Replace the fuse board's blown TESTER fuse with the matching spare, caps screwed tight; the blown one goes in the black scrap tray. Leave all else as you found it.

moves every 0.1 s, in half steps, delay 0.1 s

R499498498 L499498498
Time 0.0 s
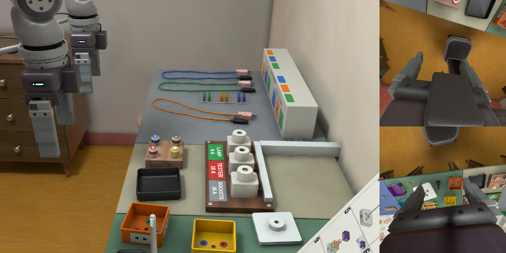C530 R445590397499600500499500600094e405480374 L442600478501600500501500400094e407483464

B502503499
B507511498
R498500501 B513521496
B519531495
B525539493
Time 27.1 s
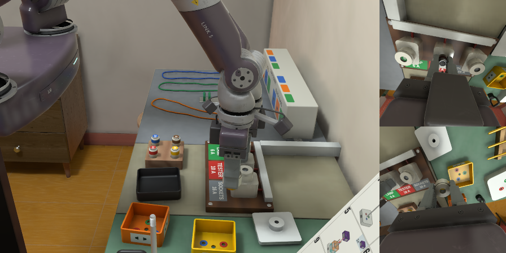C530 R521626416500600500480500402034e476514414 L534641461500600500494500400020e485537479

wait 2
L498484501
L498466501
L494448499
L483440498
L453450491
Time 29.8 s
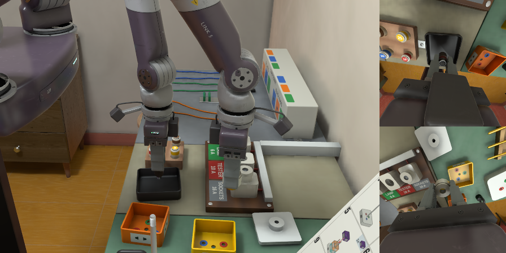C530 R521626416500600500480500402034e476514414 L484640448500600500494500400020e464517464

L498528501
L497516502499500498519
L497508502
hold
L498498501
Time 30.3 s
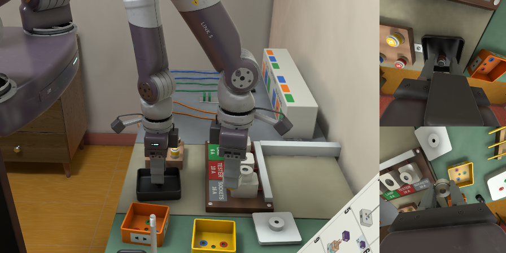C530 R521626416500600500480500402034e476514414 L484646447500600500494500400039e466523462

hold
hold
hold
L498480501
L498460504
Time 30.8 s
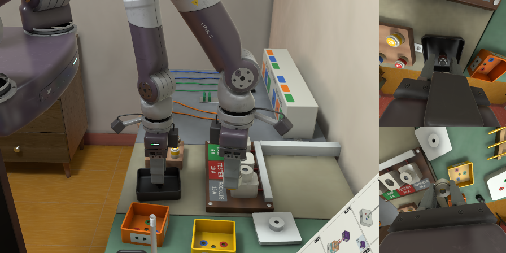C530 R521626416500600500480500402034e476514414 L483646448500600500494500400039e466523462

L492450526
L488450550
L483470573
L482494589
Re500504500 L481506585e523496540
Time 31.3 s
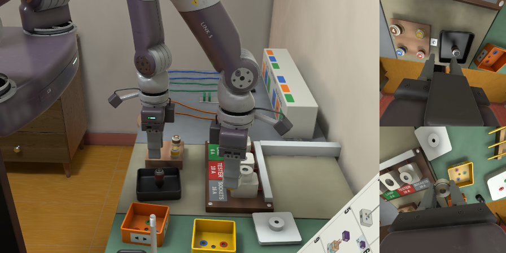C530 R521626416500600500480500402034e476514414 L482635457500600499494499400039e464512470

L484508568
L488504544
L491502524
L496500511
L496500505e498502504
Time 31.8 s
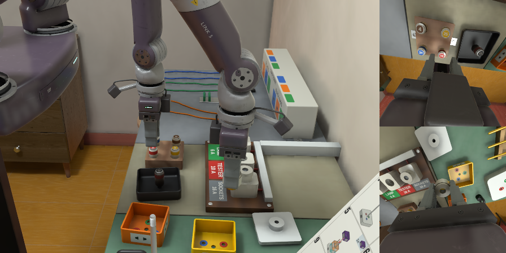C530 R521626416500600500480500402034e476514414 L479637473500600500494500400039e468511478

Le495504504
hold
hold
Re510494500 Le500500500
hold
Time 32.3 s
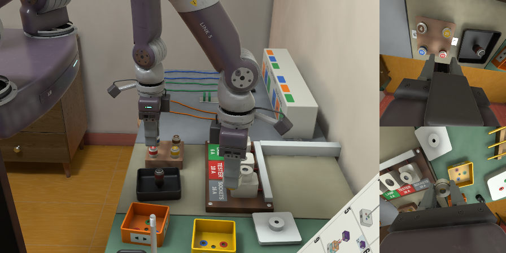C530 R521626416500600500480500402034e476514414 L478637473500600500494500400039e467511479

hold
hold
L498512501
L500526500e506526498
Re497504500 L500528500e502530499
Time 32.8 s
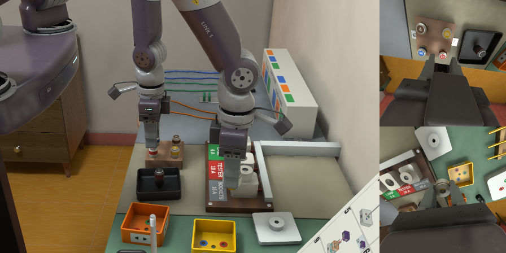C530 R521626416500600500480500402034e477513414 L478639473500600500494500400039e468512479

Re500500500 L497526500e499528498
Re503498500 L497520500e502522499
Re503500500 L498516501e502518499
L498508501e503510500
Re503500500 Le500504500
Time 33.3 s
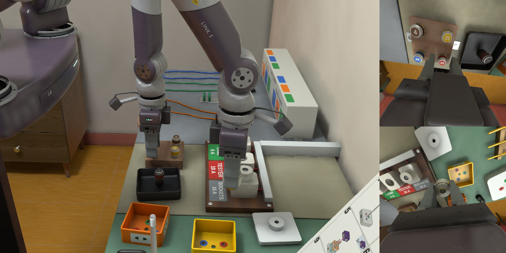C530 R521626416500600500480500402034e477514414 L479646473500600500494500400039e468519478

hold
L498498501500500500461
hold
hold
hold
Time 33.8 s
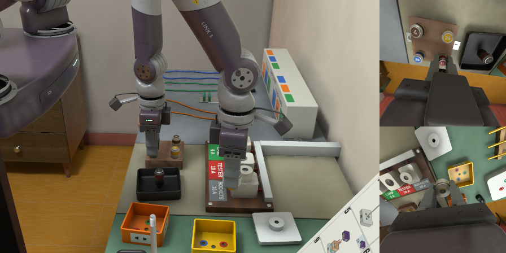C530 R521626416500600500480500402034e477513414 L479646473500600500494500400020e468520479

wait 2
L497486500
Re499502498 L497470500e503472498
Re500504500 L498452501e506454495
L503440500
L519432495
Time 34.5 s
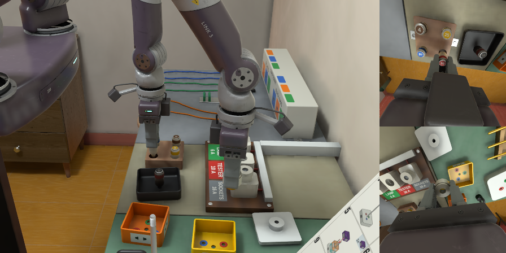C530 R521626416500600500480500402034e477514414 L479640473500600500494500400020e468513478

L538430491
L566452485
L588480481
R500498500 L598496481
L597498479
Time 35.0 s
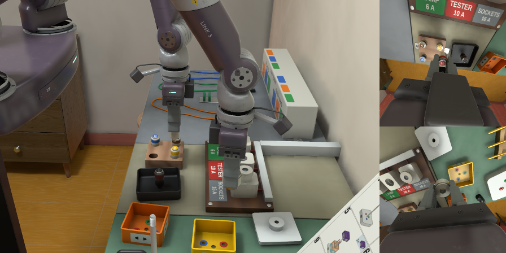C530 R521626416500600500480500402034e477514414 L492626470499600500494500400020e468505481

L597496479
L597496479
L594498479
L593500480
L582508483
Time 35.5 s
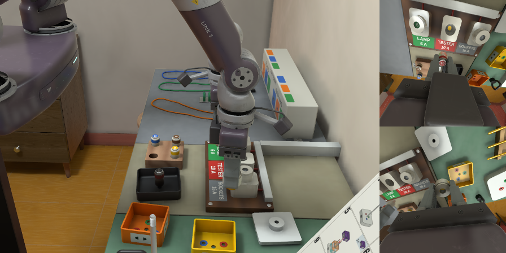C530 R521626416500600500480500402034e476513414 L522626463499600500494500400020e477515481

L565516486
L536516491
L512512496
L502508499
hold
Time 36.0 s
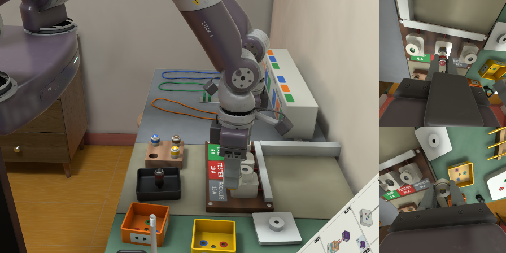C530 R521626416500600500480500402034e476513414 L534629461500600500494500400020e483527480

hold
hold
L498512501
L497524500
L497526500
L498524501
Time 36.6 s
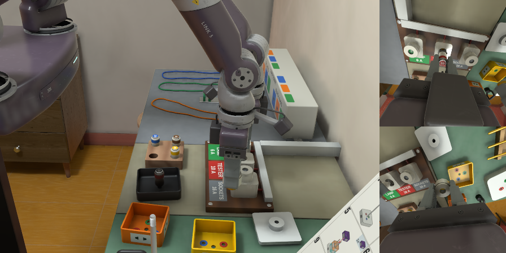C530 R521626416500600500480500402034e476513414 L534632461500600500494500400020e484530479

L497522502
L497522502
L498520501
L497518500500500500519
L497510500
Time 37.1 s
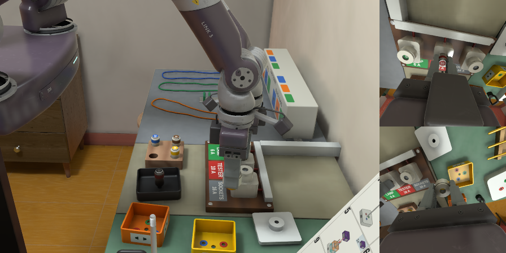C530 R521626416500600500480500402034e476513414 L534639461500600500494500400020e485536479

hold
hold
hold
hold
hold
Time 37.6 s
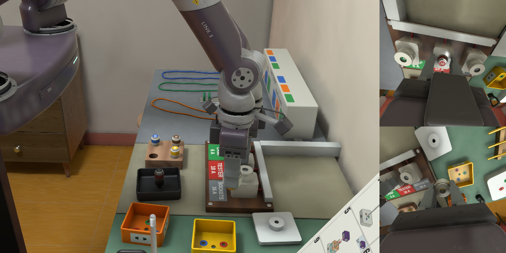C530 R521626416500600500480500402034e476513414 L534641461500600500494500400039e485537479

hold
hold
hold
hold
hold
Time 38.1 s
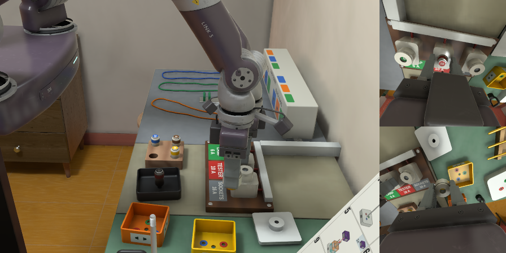C530 R521626416500600500480500402034e476513414 L534641461500600500494500400039e485537479

hold
L498480501
R498498504 L496460505
R503498520 L490442523
R507498542 L481434545
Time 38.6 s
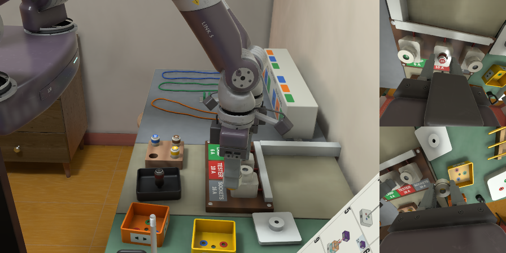C530 R521626416500600500480500402034e477513414 L534637461500600500494500400039e485533479

R515498569 L473446571
R520498593500496500500 L465466592
R523498603500486500500 L460478603
R523500603502480499500 L460482603
R523500603502476499500 L459482601
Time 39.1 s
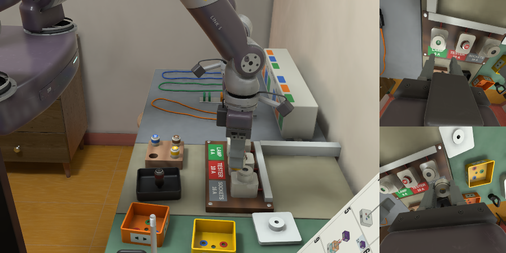C530 R526626435499600499485499401034e478518426 L527625481500600500494500400039e481516491

R522502599502474499500 L459482601
R520516585502476499500 L461482600
R515528566502476499500 L463482593
R508526537502478499500 L470486573
R504518512502482499500 L478492550
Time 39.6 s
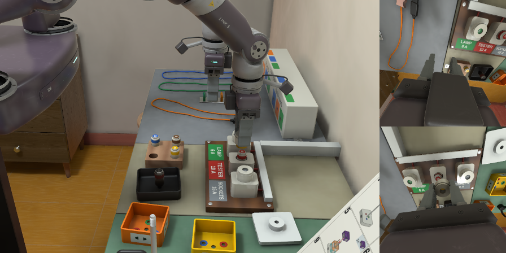C530 R532630460499600499508499400034e479531440 L517621508500600500494500400039e476506507

R500510500502488499500 L488494524
R498504497
L499498498500500500500
hold
hold
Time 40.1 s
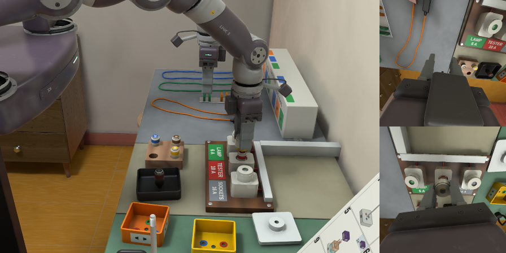C530 R532633462500600500517500401034e480534440 L515620515500600500494500400039e475505511

hold
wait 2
R498498497 L498498497
R498498494
L498498497
L498496497
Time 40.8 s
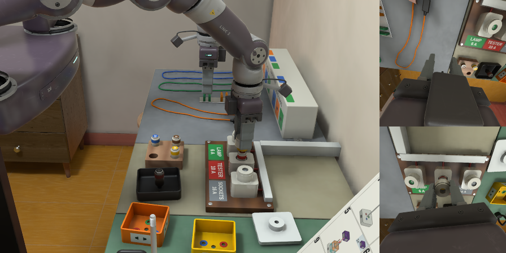C530 R532633461500600500517500401034e480534440 L515620515500600500494500400039e475505511

R497498500
hold
R499500498
R499504498
R498508497
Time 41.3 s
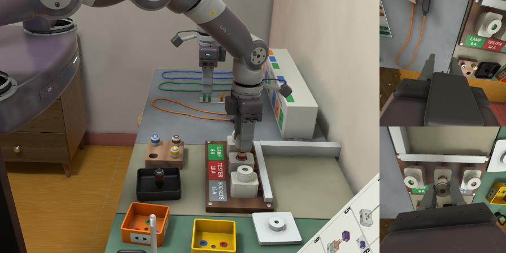C530 R532633461500600500517500401034e480534440 L515620514500600500494500400039e475505511

R498512497
R499514498
R497516500
R497520500
R496522498
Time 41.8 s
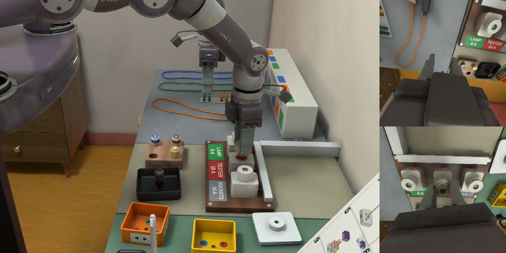C530 R532637461500600500517500401034e480537440 L515620514500600500494500400039e475505511

R497516500
R496508498
hold
hold
R496506498502546499500
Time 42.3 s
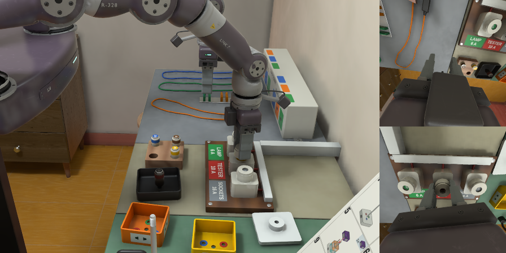C530 R532640461500600500517500401034e481540441 L515619514500600500494500400039e475505511

R498506497502592499500
R498506497502608499500
R498506497502610499500
R498506497502610499500
R498506497500612497500
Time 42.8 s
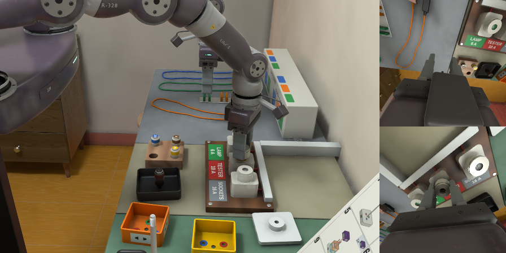C530 R532640461499600500445499416034e481541441 L515620515500600500494500400039e475505511

R498506497500612497500
R498506497500610497500
R498506497500610497500
R498506497500612497500
R498506497500612497500
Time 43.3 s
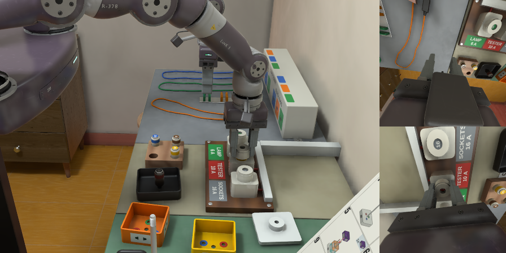C530 R532640461499600500400499505034e481541441 L515620514500600500494500400039e475505511

R496506498500612497500
R496506498500610497500
R496506498500610497500
R496506498500612497500
R496506498500612497500
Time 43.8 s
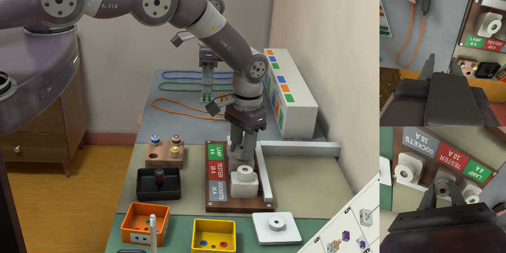C530 R532640461499600500455499589034e481541440 L515620514500600500494500400039e475505511

R496506498500610497500
R496506498500610497500
R496506498500612497500
R496506498502612499500
R496506498502612499500
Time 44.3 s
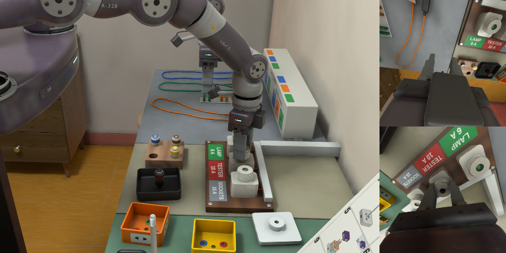C530 R532641461500600500554500584034e481541440 L515620514500600500494500400039e475505511

R496506498502612499500
R496506498502610499500
R496506498502610499500
R497506500502612499500
R497506500502606499500
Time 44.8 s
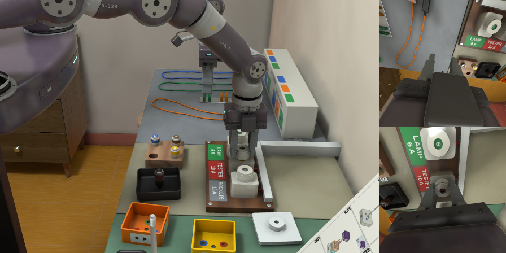C530 R532641461499600500600501495034e481541440 L515620514500600500494500400039e475505511

R497506500500578497500
R497506500502546499515
R497502500502522499500
R499498498500500497500
R500492500500454497500
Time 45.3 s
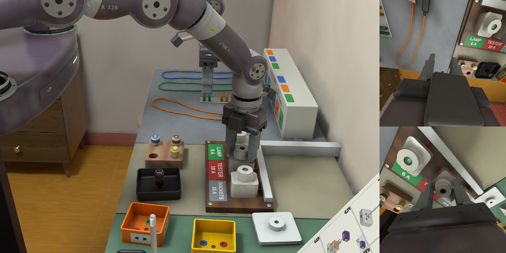C530 R532642461499600500579501438049e481542440 L515620514500600500494500400039e475505511

R496494498500412500500
R496496498498394501500
R498498497500390500500
R499500498500390500500
R499498498500390500500
